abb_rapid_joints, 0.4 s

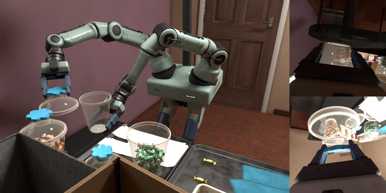R joints 6 49 -6 39 35 57 -75, 639 -206 212, 54 54 -64, -71 70 0, 69. L joints -43 68 -9 91 -131 50 147, 483 -156 23, 88 -7 -47, 8 100 0, 87. Torso joints 278. Camera 1146 466 522, -79 -47 -39, -51 86 -1
T_ROB_R: MoveAbsJ [6.2,49.3,-6.0,39.4,35.0,57.1,-74.9], vmax, fine, tool0;
T_ROB_R: g_MoveTo 68.9;
T_ROB_L: MoveAbsJ [-42.9,68.4,-8.6,91.3,-130.7,50.3,147.3], vmax, fine, tool0;
T_ROB_L: g_MoveTo 86.7;
Set_torso [278.3];

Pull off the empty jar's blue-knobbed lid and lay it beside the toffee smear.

T_ROB_R: MoveAbsJ [9.6,59.1,-2.4,38.7,37.1,49.6,-82.5], vmax, fine, tool0;
T_ROB_R: g_MoveTo 58.9;
T_ROB_L: MoveAbsJ [-43.1,68.3,-8.4,92.3,-130.9,51.1,148.0], vmax, fine, tool0;
T_ROB_L: g_MoveTo 77.1;
